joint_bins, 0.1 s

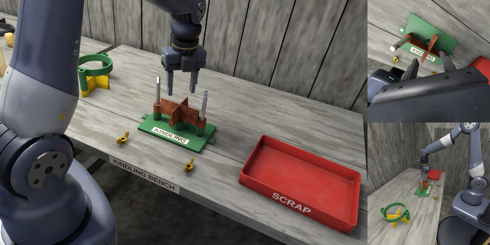R joints -14 28 88 0 63 -54, 484 107 926, 1 0 -100, 93 -37 1, 56. Torso joints 437. Base. Camera 21 -398 1322, 56 58 -60, 76 -64 8

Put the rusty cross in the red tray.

128 132 130 128 122 128 95 128 128 128 128
